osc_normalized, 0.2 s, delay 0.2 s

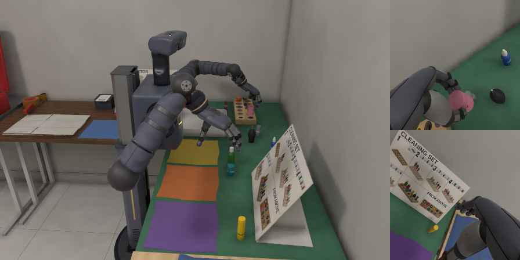R 299 -419 356, 0 0 -100, 100 0 0, 96, tips 15 -12 123, 21 106 124, 4 106 125, -13 107 122, -28 104 102. L 473 320 184, 0 -1 -100, -100 -6 0, 32, tips 16 -22 125, 24 -69 125, 6 -69 125, -10 -43 56, -22 -41 51. Base. Camera 299 -1293 842, -7 89 -45, 100 8 -1

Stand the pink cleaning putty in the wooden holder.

[0.000, 0.000, 0.000, 0.000, 0.000, 0.000, -1.00, 0.000, 0.000, 0.000, 0.000, 0.000, 0.000, 0.000, 0.000, 0.000, 0.000, 0.000, 0.000, 0.000, 0.000, 0.000, -0.027, 0.273, -0.022, -0.002, 0.000, 0.096, 0.63, 0.000, 0.000, 0.000, 0.000, 0.000, 0.000, 0.000, 0.000, 0.000, 0.000, 0.000, 0.000, 0.000, 0.000, 0.000, 0.000, 0.000, 0.000]
